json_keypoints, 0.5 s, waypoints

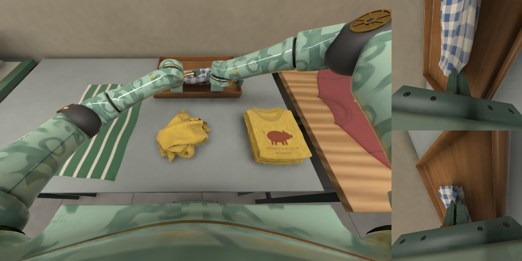R 695 -90 849, 73 -1 -69, -69 2 -73, 3. L 688 77 846, 72 -1 -70, -70 2 -72, 4. Base. Head 0 60. Camera 168 0 1272, 50 0 -87, 0 -100 0
{"right": {"points": [607.9, -88.8, 931.1, 703.1, -90.0, 857.1, 687.0, -89.6, 840.1]}, "left": {"points": [602.3, 78.0, 929.8, 679.8, 76.7, 837.4, 696.4, 76.3, 854.4]}, "base": [0.0, 0.0, 0.000], "head": [-0.001, 1.050]}

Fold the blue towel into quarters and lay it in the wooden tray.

{"right": {"points": [596.6, -88.6, 921.0, 691.0, -90.1, 846.2, 675.8, -89.6, 830.2]}, "left": {"points": [590.6, 77.7, 920.3, 669.3, 76.5, 829.2, 683.3, 76.1, 843.5]}}
